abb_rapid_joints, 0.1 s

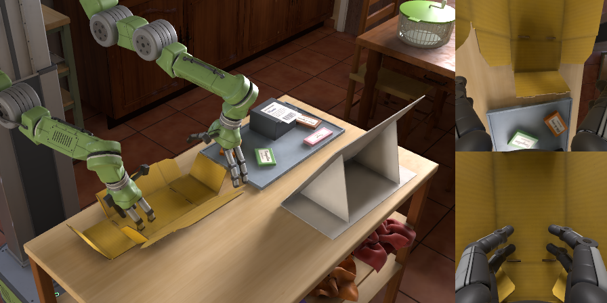R joints -10 4 57 31 51 -106 45, 555 -42 24, 1 30 -95, 100 -2 0, 56, tips 19 -36 147, 18 36 147, -18 35 147, -18 -37 147. L joints 5 36 44 6 49 -123 35, 598 216 87, -21 -13 -97, -98 6 20, 126, tips 19 101 127, 18 -102 129, -18 -102 129, -18 103 128. Torso joints 748. Base. Camera 1498 -717 1068, -55 60 -59, 73 69 3
T_ROB_R: MoveAbsJ [-9.6,3.5,56.5,31.1,50.9,-106.5,44.6], vmax, fine, tool0;
T_ROB_R: g_MoveTo 56.1;
T_ROB_R: Set_thumb [18.5,-35.8,147.0];
T_ROB_R: Set_index [18.4,36.4,146.5];
T_ROB_R: Set_middle [-18.4,34.8,146.6];
T_ROB_R: Set_ring [-18.4,-36.6,146.8];
T_ROB_L: MoveAbsJ [5.2,36.1,44.3,5.9,49.3,-123.0,35.1], vmax, fine, tool0;
T_ROB_L: g_MoveTo 126.1;
T_ROB_L: Set_thumb [18.5,100.8,127.1];
T_ROB_L: Set_index [18.4,-101.9,128.8];
T_ROB_L: Set_middle [-18.4,-101.7,129.0];
T_ROB_L: Set_ring [-18.4,102.8,128.3];
Set_torso [748.4];
Set_base [0.0,0.0,0.0];

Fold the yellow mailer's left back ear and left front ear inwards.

T_ROB_R: MoveAbsJ [-9.3,3.4,55.2,31.3,50.5,-104.7,43.2], vmax, fine, tool0;
T_ROB_R: Set_thumb [18.5,-35.6,147.0];
T_ROB_R: Set_index [18.4,36.1,146.5];
T_ROB_R: Set_middle [-18.4,41.5,147.7];
T_ROB_R: Set_ring [-18.4,-32.4,147.8];
T_ROB_L: MoveAbsJ [4.9,37.1,39.2,7.7,47.1,-119.2,32.9], vmax, fine, tool0;
T_ROB_L: Set_thumb [18.5,100.9,127.0];
T_ROB_L: Set_index [18.4,-101.9,128.5];
T_ROB_L: Set_middle [-18.4,-101.7,128.6];
T_ROB_L: Set_ring [-18.4,102.7,128.4];
